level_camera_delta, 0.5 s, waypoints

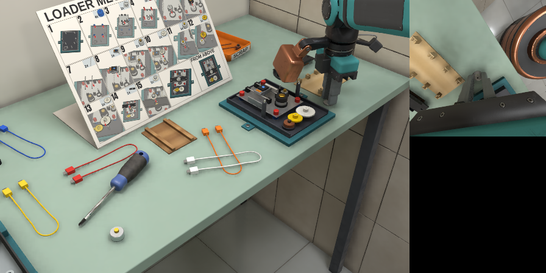R 300 591 935, 0 100 -1, 29 -1 -96, 18. Base. Camera 1460, 0 61 80, 100 0 0

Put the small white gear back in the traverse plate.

R500502500500500500482 B500500500
